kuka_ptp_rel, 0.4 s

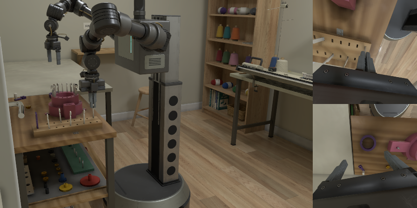R joints 130 44 -126 119 -71 21 146, 458 -328 219, 0 0 -100, -24 97 0, 110. L joints 110 31 -124 133 -62 -2 -86, 397 228 92, 0 0 -100, -100 3 0, 3. Torso joints 682. Base. Camera 807 1631 531, -45 -85 -29, -88 47 2

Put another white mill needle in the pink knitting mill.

R: PTP_REL {A1 -0.25, A2 0.00, A3 -0.14, A4 -0.37, A5 0.09, A6 -0.08, A7 -0.36}
L: PTP_REL {A1 10.08, A2 -3.27, A3 5.62, A4 -0.13, A5 -0.98, A6 13.14, A7 18.01}
L: GRIP(0.0)
